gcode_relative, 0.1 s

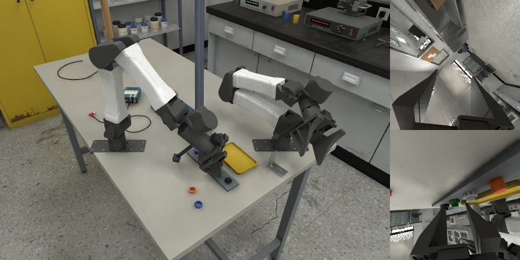R 213 58 27, 11 72 -69, -99 16 1, 44. L 262 315 129, 97 -3 -22, -11 82 -57, 75. Camera 864 -23 694, -79 1 -61, 1 100 0

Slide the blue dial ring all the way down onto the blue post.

T1 G91 G1 X0.0 Y-0.3 Z6.4 A0.2 B0.0 C0.2 S43.6
